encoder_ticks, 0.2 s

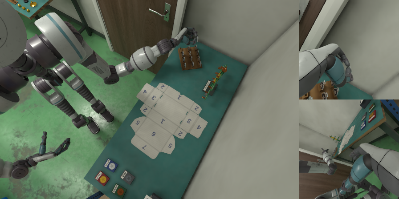R joints -6 80 -30 120 164 -46 -38, 236 -210 84, -56 83 -3, 81 53 -26, 119, tips 21 -14 152, 30 130 154, 6 130 155. L joints 25 9 66 108 -22 -37 94, 347 926 196, 70 66 -28, 64 -75 -16, 0, tips 24 -43 133, 27 -72 136, 9 -56 78. Torso joints 481. Base. Camera 739 139 1183, -26 22 -94, 67 75 0
1980,2959,1703,3412,3913,1526,1610,119,21,-14,152,30,130,154,6,130,155,2330,2152,2798,3278,1796,1623,3123,0,24,-43,133,27,-72,136,9,-56,78,481,0,0,2048

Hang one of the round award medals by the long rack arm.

1983,2958,1702,3411,3911,1525,1614,119,21,-14,152,30,130,154,6,130,155,2269,2208,2740,3243,1892,1624,3089,0,25,-49,131,28,-68,133,9,-56,78,481,0,0,2048
